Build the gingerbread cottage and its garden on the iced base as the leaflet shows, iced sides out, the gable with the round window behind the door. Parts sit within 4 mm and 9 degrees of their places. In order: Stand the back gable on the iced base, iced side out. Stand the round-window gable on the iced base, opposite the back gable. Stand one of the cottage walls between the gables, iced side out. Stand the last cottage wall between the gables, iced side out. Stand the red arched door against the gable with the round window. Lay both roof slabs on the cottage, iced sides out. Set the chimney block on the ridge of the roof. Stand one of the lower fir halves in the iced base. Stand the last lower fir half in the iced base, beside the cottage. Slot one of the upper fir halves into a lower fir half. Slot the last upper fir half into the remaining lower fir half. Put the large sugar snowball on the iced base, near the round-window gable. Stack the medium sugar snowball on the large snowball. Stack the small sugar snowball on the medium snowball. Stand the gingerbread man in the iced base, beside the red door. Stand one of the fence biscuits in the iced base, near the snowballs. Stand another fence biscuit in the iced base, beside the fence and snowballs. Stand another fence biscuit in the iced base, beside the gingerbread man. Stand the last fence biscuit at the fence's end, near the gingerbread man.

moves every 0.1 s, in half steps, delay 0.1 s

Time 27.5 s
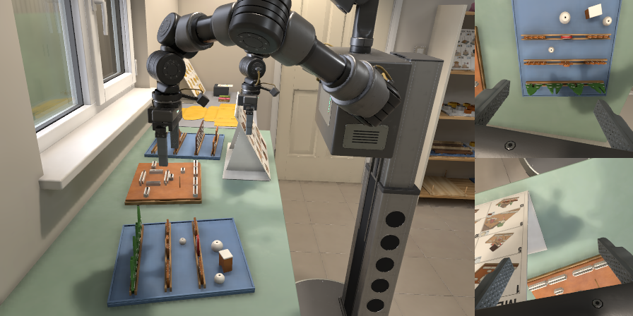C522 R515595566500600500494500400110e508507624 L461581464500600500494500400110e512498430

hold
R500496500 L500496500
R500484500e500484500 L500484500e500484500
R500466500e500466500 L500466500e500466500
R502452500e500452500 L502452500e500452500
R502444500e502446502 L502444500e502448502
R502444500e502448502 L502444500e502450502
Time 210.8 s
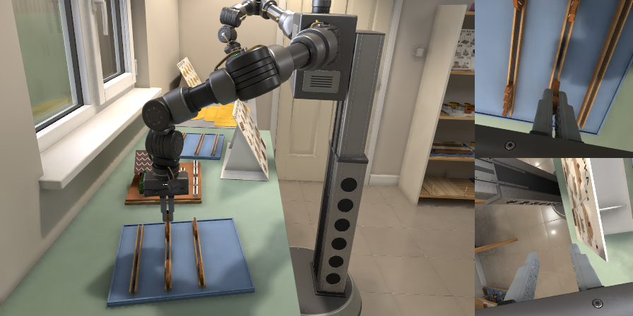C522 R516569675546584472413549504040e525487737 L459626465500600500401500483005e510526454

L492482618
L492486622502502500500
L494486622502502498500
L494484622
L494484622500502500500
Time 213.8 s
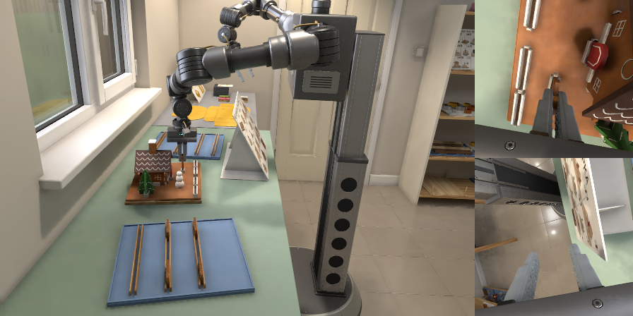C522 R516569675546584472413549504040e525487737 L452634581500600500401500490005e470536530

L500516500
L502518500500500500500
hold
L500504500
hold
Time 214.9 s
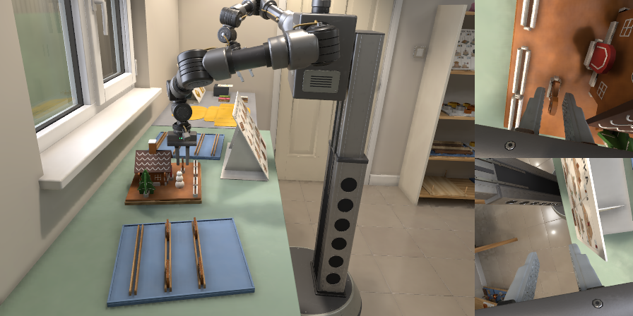C522 R516569675546584472413549504040e525487737 L452638581500600500401500490024e471538532

L500468500
L500438498
L502412492
L507402470
L513414436
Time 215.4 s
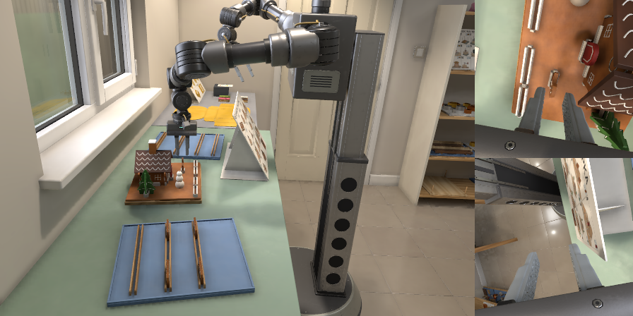C522 R516569675547584472413549504040e525487737 L452625580500600500401500490024e470531529

L522440406500498498500
L524470386e516470392
L526496380500498498500
L526512378
L526518382500498500500
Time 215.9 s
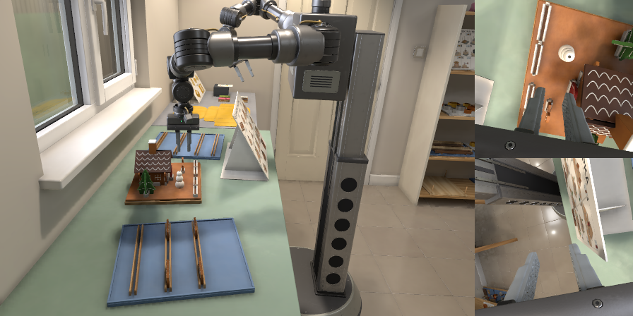C522 R516569675547584472413549504040e525487737 L458615555500600500401500489024e472521505

L526518382
L526518382500498500500
L526518380e558498403
L526518380500498500500
L524518380498498500500
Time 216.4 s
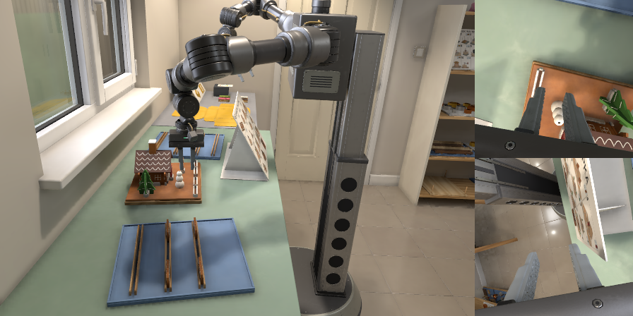C522 R516569675546584472413549504040e525487737 L464620526500600500401500487024e485523479

L526518380
L526518382500498500500
L526518380
L526518380500498500500e573494439
L526518380500498500500
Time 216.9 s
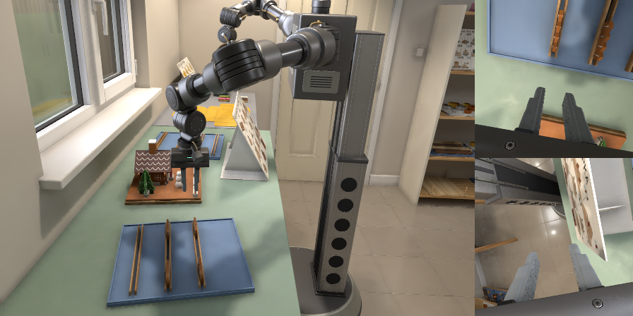C522 R516569675546584472413549504040e525487737 L470624496500600500401500486024e503524459

L524518382500498500500
L526518382
L526518382500498500500
L526518380
L524518382498496500500
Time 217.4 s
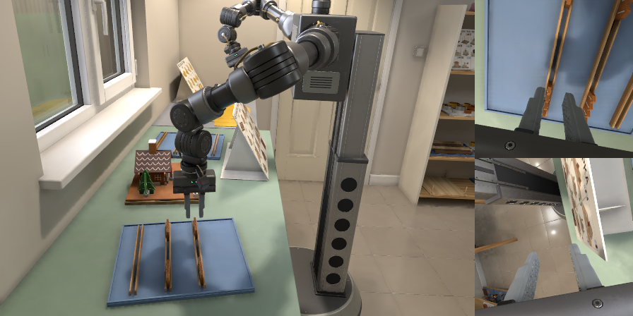C522 R516569675546584472413549504040e525487737 L477629467500600501401500484024e521524447

L524518382e538498485
L524520384e528502489
L524526396e514506494
L520530416500498502500
L511524444
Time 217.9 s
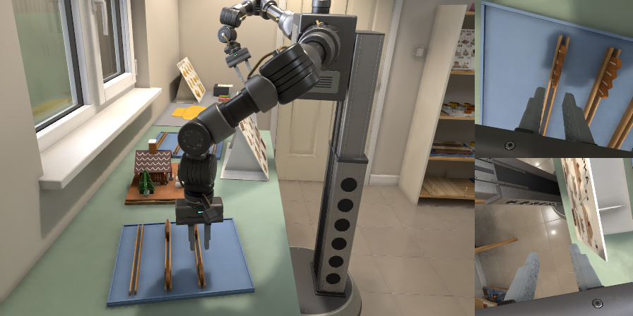C522 R516569675546584472413549504040e525487737 L483634439500600500401500483024e529525444

hold
L500502496
hold
hold
L500520500500500498500
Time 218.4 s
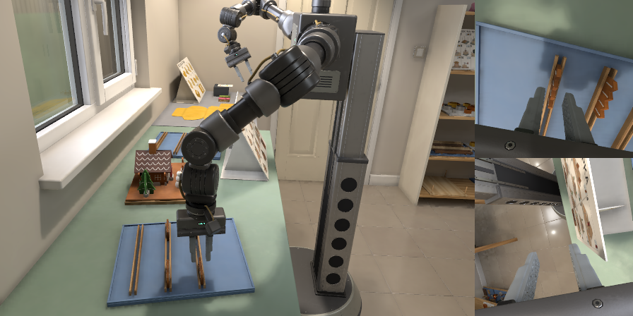C522 R516569675546584472413549504040e525487737 L484637434499600500402499482024e529526444

L498538500
L498544500
L500534500
hold
L502506500
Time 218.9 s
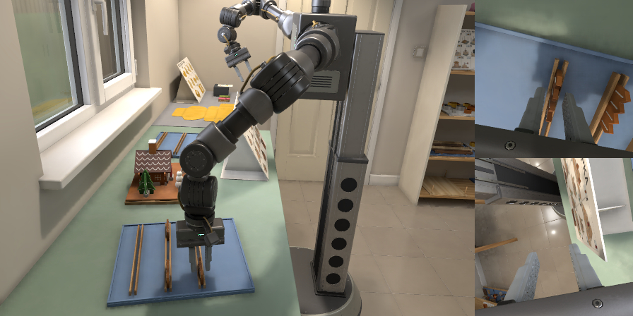C522 R516569675547584472413549504040e525487737 L483645434501600500402501482024e525530446

hold
L500500500500500500476
hold
hold
hold
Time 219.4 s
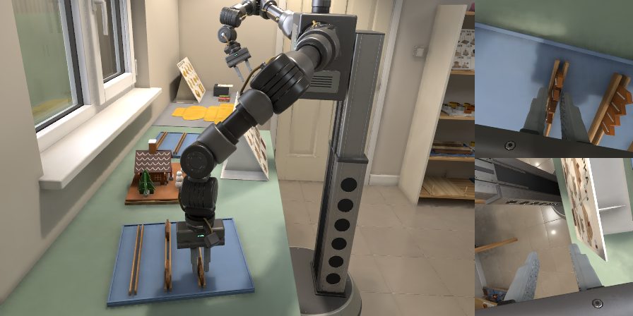C522 R516569675546584472413549504040e525487737 L483645434500600500402500482011e525530446

hold
hold
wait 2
L500476500
L500454506
L495442534
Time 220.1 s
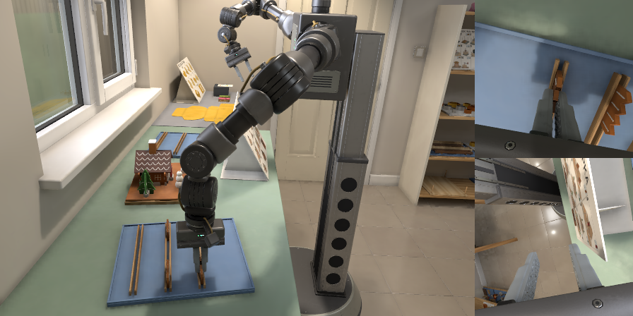C522 R516569675547584472413549504040e525487737 L483644434500600500402500482005e526530446

L491446568500502500500
L486456594
L484466606500502500500e486482504
L484472612500502498500e476488510
L484474612500504498500e468492513
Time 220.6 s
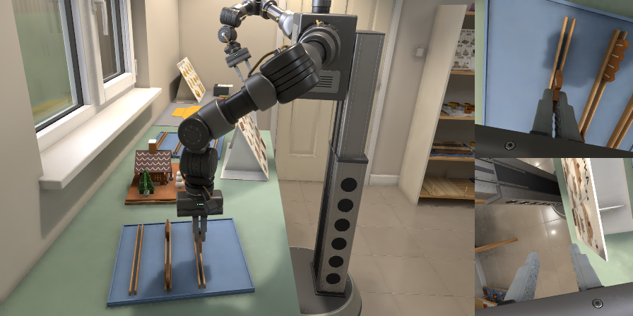C522 R516569675546584472413549504040e525487737 L481632451500600500401500483005e529524444

L486480612e462500517
L486486612502502500500e448496525
L484494614502502500500e441504531
L484500614e433506539
L484504616500502500500
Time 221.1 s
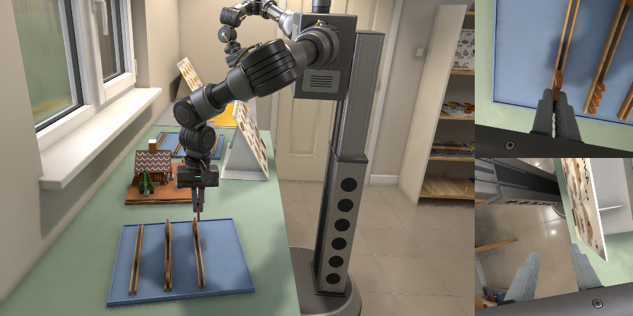C522 R516569675546584472413549504040e525487737 L477627478500600500401500485005e518523449

L484506614500504500500
L486506614
L486508612
L486508614502502500500e427516573
L484510614e426514581
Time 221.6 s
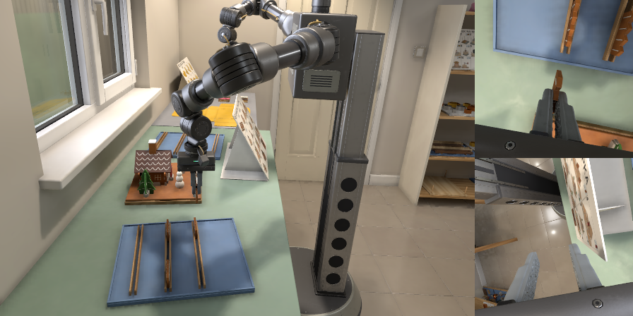C522 R516569675546584472413549504040e525487737 L473628507500600500401500487005e500527462

L484512614500504500500
L484518608
L488524590
L491524566
L497516534
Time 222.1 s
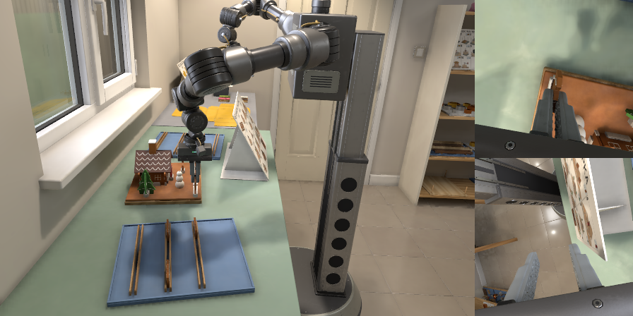C522 R516569675546584472413549504040e525487737 L470633534500600500401500489005e483532483

L500506512502500502500
hold
L500500498
hold
L500504500
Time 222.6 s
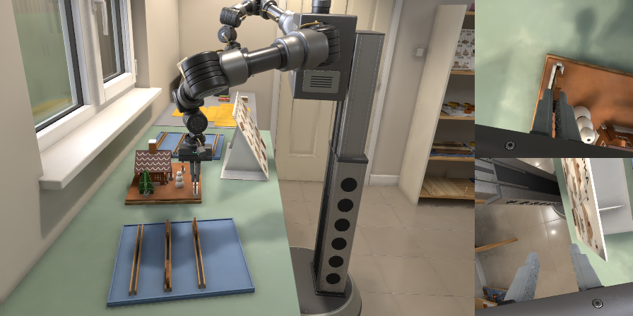C522 R516569675546584472413549504040e525487737 L469635538500600500401500489005e482534487

L500512500
L500518498500502498500
L500516498
L500514500
L500516500
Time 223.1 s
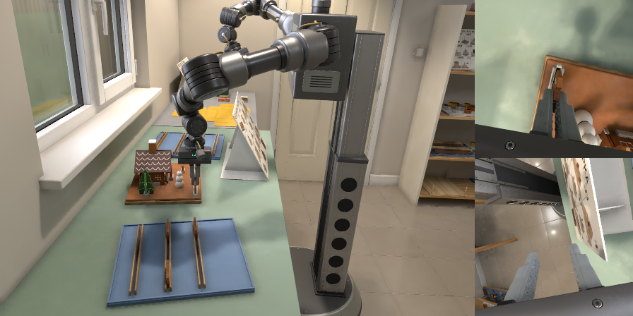C522 R516569675546584472413549504040e525487737 L469637538501600500400501490005e482536487

L500518500
L500518500
L500514500
hold
L500502500500500502500
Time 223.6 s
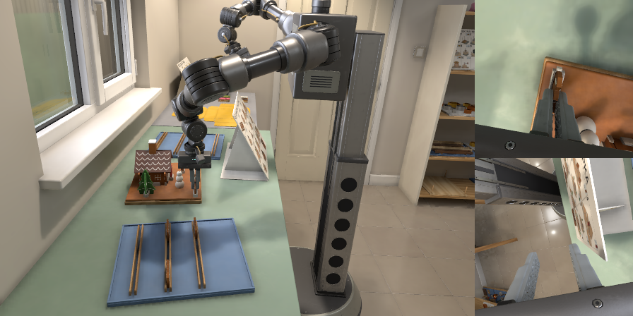C522 R516569675546584472413549504040e525487737 L469641538501600500400501490005e482539488

hold
hold
L500502500500500500519
hold
hold
